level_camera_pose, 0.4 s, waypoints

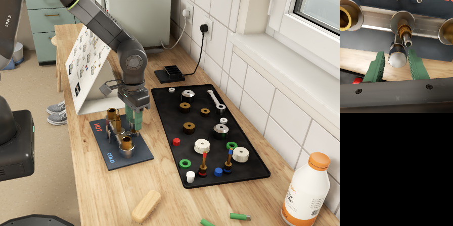R -89 607 835, 0 100 0, -61 0 79, 38. Base. Camera 670, 2 56 83, 100 -4 0
R478652459500600500439500579038 B500500500

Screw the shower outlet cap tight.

R478652459500600500400500506038
